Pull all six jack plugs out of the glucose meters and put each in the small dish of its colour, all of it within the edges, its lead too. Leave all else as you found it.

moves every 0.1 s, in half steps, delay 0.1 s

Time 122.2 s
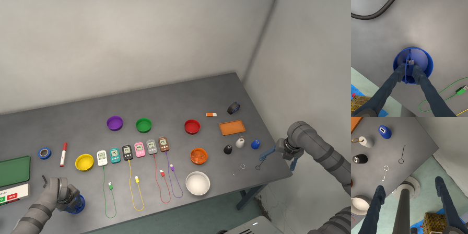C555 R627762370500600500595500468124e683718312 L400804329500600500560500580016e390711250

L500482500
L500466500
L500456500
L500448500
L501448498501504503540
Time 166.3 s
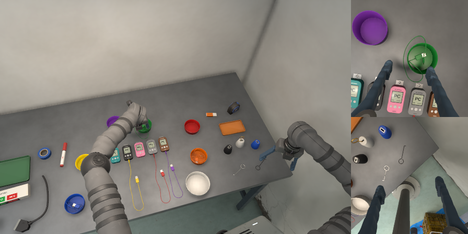C555 R627762370500600500595500468124e683718312 L464794431492595529595498530072e441706338

L565516469519496528461
L551530483516496524500
L531546498512496518500
L509550510506498511500
L496542514502500505483
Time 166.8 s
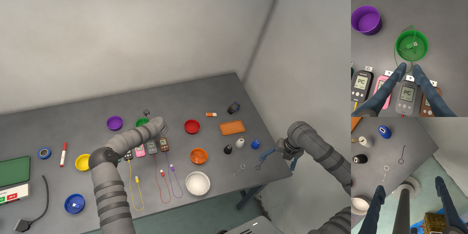C555 R627762370500600500595500468124e682718312 L476801427473587541593513534017e451704342

L493524510
L496512505
L499504502
L500498500
L500480500
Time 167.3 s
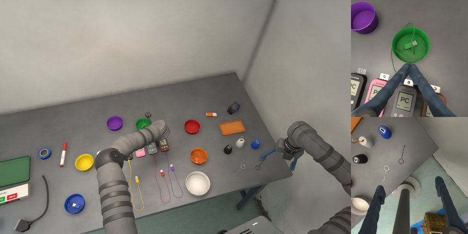C555 R627762370500600500595500468124e683718312 L475805429472587541593514534000e452707342

L497458501
L490434502
L477422503
L458420506
L446428509
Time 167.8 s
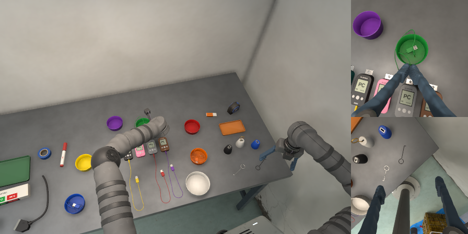C555 R627762370500600500595500468124e683718312 L473794429472587541593514534000e448698340

L452450530
L475474548
L504502567
L522526575
L524552565
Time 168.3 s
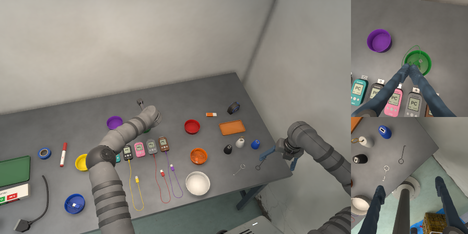C555 R627762370500600500595500468124e683718312 L466786436472587541593514534000e449698341

L517572546
L508578527
L502568516504500502516
L499546508
L499522502502500501500
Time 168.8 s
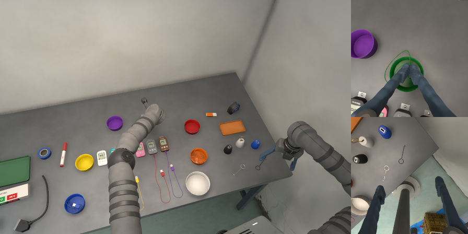C555 R627762370500600500595500468124e682718312 L469800446472587541593514534000e463715345

hold
L500502500
hold
L500500500
L501492498
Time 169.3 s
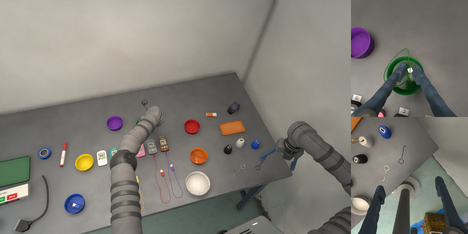C555 R627762370500600500595500468124e683718312 L469802446472587541593514534016e463715345

L502482494
L506470492
L507462490
L509456489
L509456489501502498540
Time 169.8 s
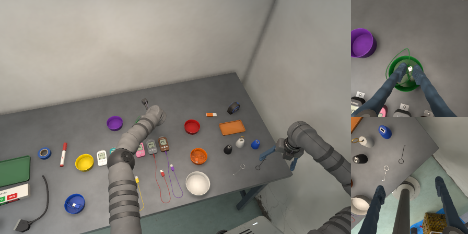C555 R627762370500600500595500468124e683718312 L470797445472586541593514534016e460710345

L505460498504518495540
L501466509506538492540
L497472516511552489540
L496472520515558491540
L497474518517554492540
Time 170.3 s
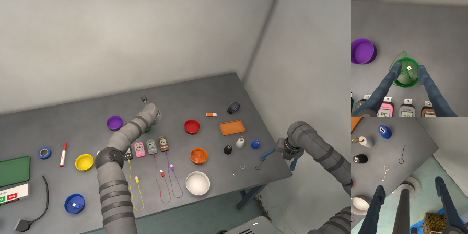C555 R627762370500600500595500468124e683718312 L471789445485585550599509514056e447705340

L498476514516544494540
L499486508511528496540
L500492504508514497540
L501500503503506499524
hold
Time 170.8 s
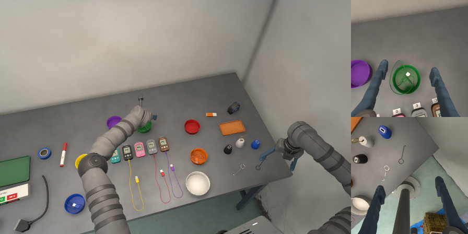C555 R627762370500600500595500468124e683718312 L471786448501581559599506490123e439706337

hold
L500500500
hold
hold
L479514504506474485472
L457528508513448469500e482522490
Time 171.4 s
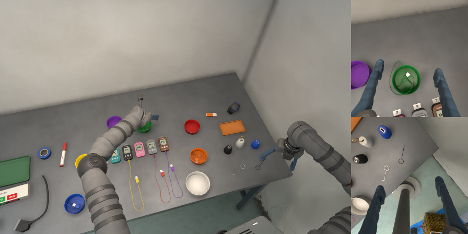C555 R627762370500600500595500468124e683718312 L470786448501580559600505492123e439707336

L443540511516432457500
L445536511518436458500
L465524507513456471500
L481512505508476486500
L495502502
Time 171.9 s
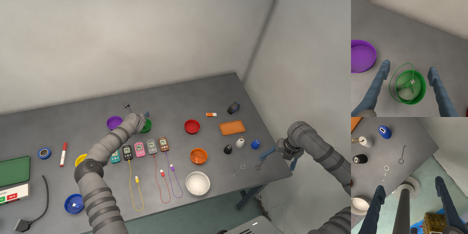C555 R627762370500600500595500468124e683718312 L461792450496575566593479529095e435713334

hold
hold
hold
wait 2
L508504508494484508460
L513508514491470516460
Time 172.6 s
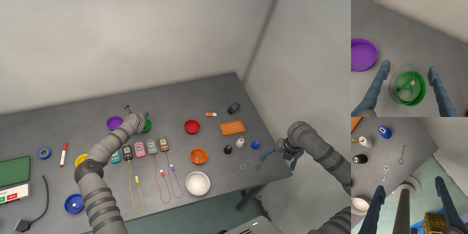C555 R627762370500600500595500468124e683718312 L460793450495574567593479531095e436713335

L518506514491472516460
L509504510495480511500
L501514518496478514460
L499528532496470520460
L503538538496468520461
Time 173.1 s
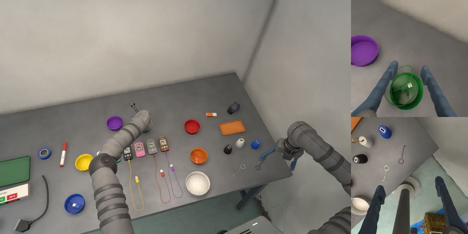C555 R627762370500600500595500468124e682718312 L462794452478576561588488547055e448714341

L496538535498478514500
L490532524501490507460
L492520514501496503473
hold
hold
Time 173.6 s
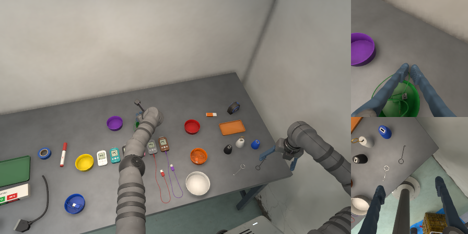C555 R627762370500600500595500468124e682718312 L461801459463575555581497559000e471726345

L500492500
L498472499
L494448498
L491430490
L481424474
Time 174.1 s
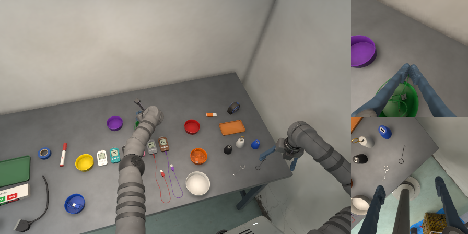C555 R627762370500600500595500468124e683718312 L461797459462574555581497559000e469723345

L471428457
L482450445493500495500
L516482442485500489500
L552510444478500486500
L574530449474500485500
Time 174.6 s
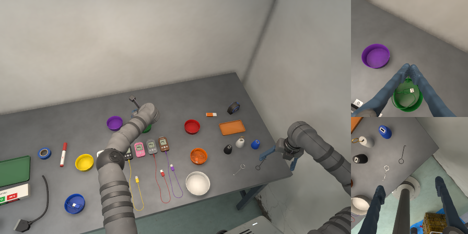C555 R627762370500600500595500468124e683718312 L459785449465578552581497559000e452707342

L568546457476500485500
L549566467481500488500
L529576478
L513574486493500495500
L506556492497500497516
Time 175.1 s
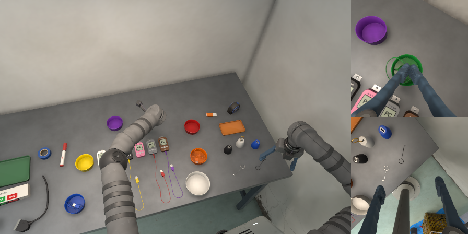C555 R627762370500600500595500468124e683718312 L470797442472587541580498560000e456713344

hold
L501512498500500500500
hold
hold
hold
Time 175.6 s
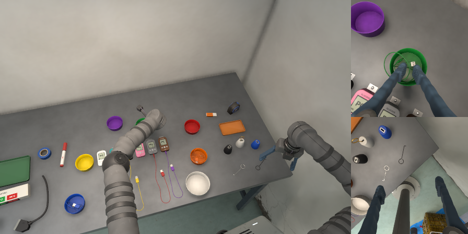C555 R627762370500600500595500468124e683718312 L471802441472587540580498560016e457715344

L501496498
L503488497
L504476495
L506464492
L507458488
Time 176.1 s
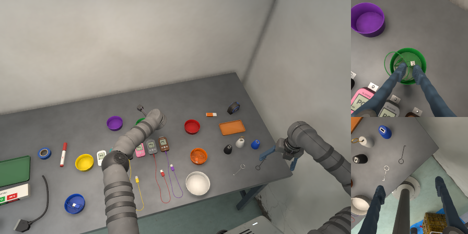C555 R627762370500600500595500468124e683718312 L471800441472587541580498559016e455713343

L508452486
L499454497503500503540
L484454517508500508540
L473458532510498513540
L471462538512498514540
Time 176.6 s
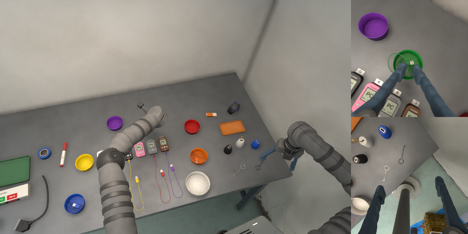C555 R627762370500600500595500468124e683718312 L470790440470585543580498559025e454706343

L477472529511498511540
L484484517506500507540
L492494508503500503540
L498498504502500501540
L502500501500500500540
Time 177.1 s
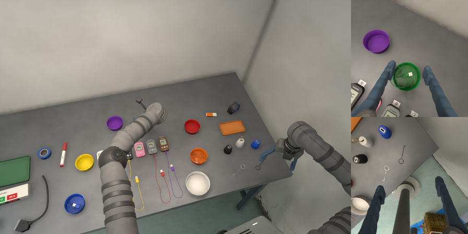C555 R627762370500600500595500468124e683718312 L467786445465581547580500560082e455706343

L500502500500500500524
hold
hold
L500500500
hold
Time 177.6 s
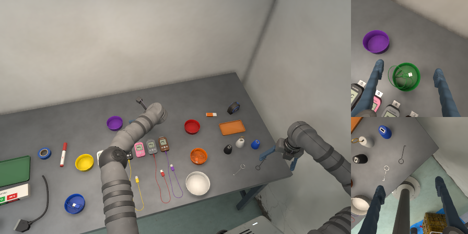C555 R627762370500600500595500468124e683718312 L467786445465581547580500560123e455706343

hold
hold
hold
L480518476480516485472
L459532454462530471500
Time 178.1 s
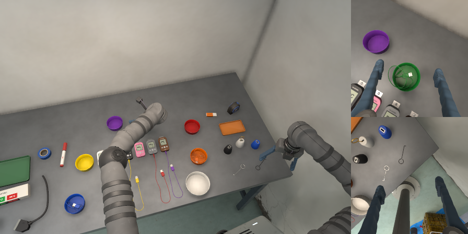C555 R627762370500600500595500468124e683718312 L467786445465581547580500560123e454706343

L441542440455542459500
L446538442457542458500
L467526460472530469500
L483514478484516482500
hold
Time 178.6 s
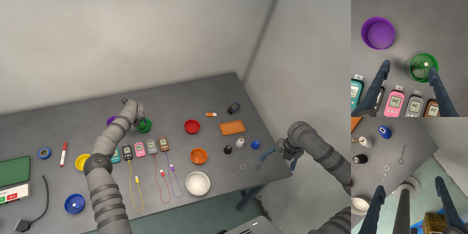C555 R627762370500600500595500468124e683718312 L458793435495596528592494540095e442710338

hold
L500500500500500500500
hold
hold
hold
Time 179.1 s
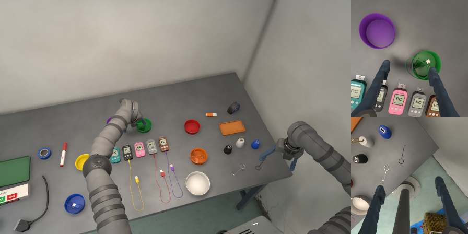C555 R627762370500600500595500468124e683718312 L457793434498597526592492537095e442711338

L497504497499518502468
L499506493498538504500
L498510488499564508500
L500512485501580509500
L501514483500590511500
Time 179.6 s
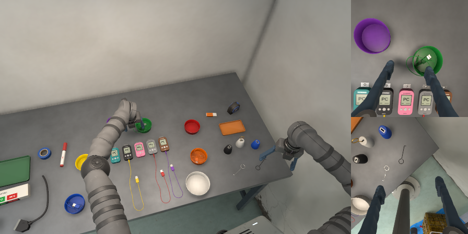C555 R627762370500600500595500468124e683718312 L457794433501597525599495514065e440711337

L500518485502592510500
L505530489503588508500
L505544493504576506500
L504550500502552505500
L505544504503526503460
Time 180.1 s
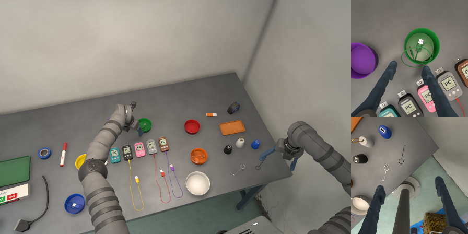C555 R627762370500600500595500468124e683718312 L457802431511597523587502451063e438717336

L504528506502508501460
L503514503502500501460
L499504502500500500460
L500500500500500500460
L500500500
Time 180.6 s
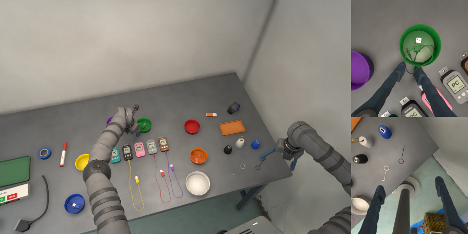C555 R627762370500600500595500468124e683718312 L458805431511597523585503447016e440719337

hold
hold
L500496500
L504480502
L509464504
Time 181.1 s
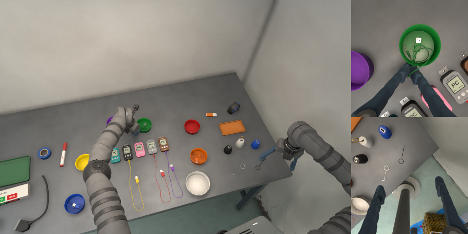C555 R627762370500600500595500468124e683718312 L458805431511597523585503447000e440719337

L529452514
L547456522
L568474534
L575498534
L564524529
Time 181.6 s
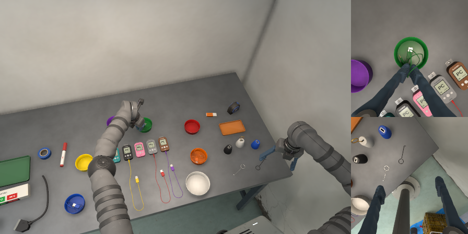C555 R627762370500600500595500468124e683718312 L468797436511597523585503447000e448716341

L544538519500500500540
L521532511500500500540
L509518504502500501540
L501504503502500501540
L500500500502500501525
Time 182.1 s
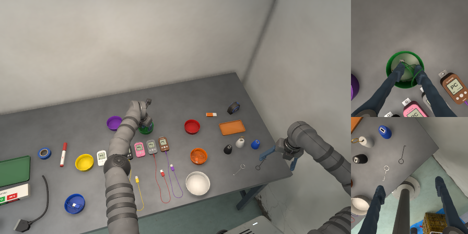C555 R627762370500600500595500468124e683718312 L474803439511597523585503447043e456720343

L499500502500500500500
L500500500
L498492499
L499484497
L497470497
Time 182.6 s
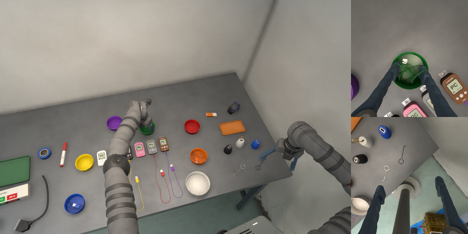C555 R627762370500600500595500468124e683718312 L474802439511597523585503447047e456720343

L498460495
L494454493
L495452496503500497540
L496454515522500490540
L496454540542500479540
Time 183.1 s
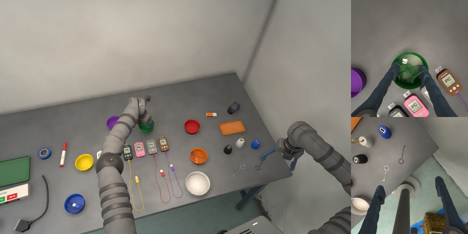C555 R627762370500600500595500468124e683718312 L473794438512596524585503448047e451715342

L496458550552500474540
L497462547548500475540
L499474532534500482540
L499486517517500490540
L499494506508500497540
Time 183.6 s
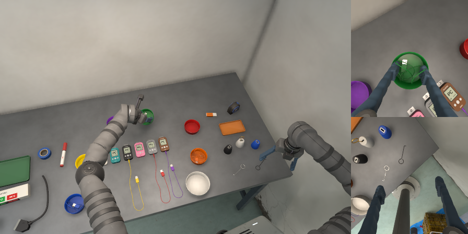C555 R627762370500600500595500468124e683718312 L473786447525582552586506449051e434717334

L500498500503500499540
L500500500500500500540
L500500500500500500540
L502500501500500500540
L500500500500500500540
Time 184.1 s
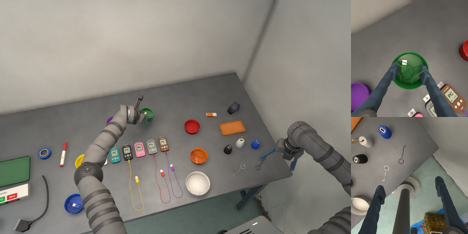C555 R627762370500600500595500468124e683718312 L473786447525581553586506449051e434717333

L498500499500500500540
L500500500500500500540
L500500500500500500540
L500500500500500500540
L500500500500500500540
L500500500500500500540
L500500500500500500540
L500500500500500500540
L500500500500500500540
L500500500500500500540
L500500500500500500540
L500500500500500500540
L500500500500500500540
L500500500500500500540
L500498500500500500540
L500498500500500500540
L500498500500500500540
L500500500500500500540
L500500500500500500540
L500500500500500500540
L500500500500500500540
L500500500500500500540
L500500500500500500540
L500500500500500500540
L500500500500500500540
L500500500500500500540
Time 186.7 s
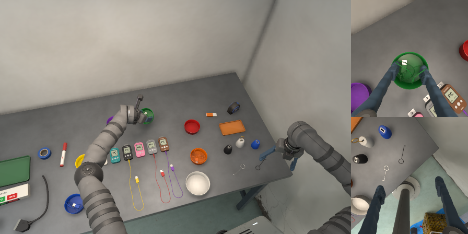C555 R627762370500600500595500468124e683718312 L473786447525581553586506449051e434717333

L500500500500500500540
L500500500500500500540
L500500500500500500540
L500500500500500500540
L500500500500500500540
L500498500500500500540
L500498500500500500540
L500498500500500500540
L500500500500500500540
L498500499500500500540
L500500500500500500540
L501500498500500500540
L501500498500500500540
L500500500500500500540
L500500500500500500540
L500500500500500500540
L500500500500500500540
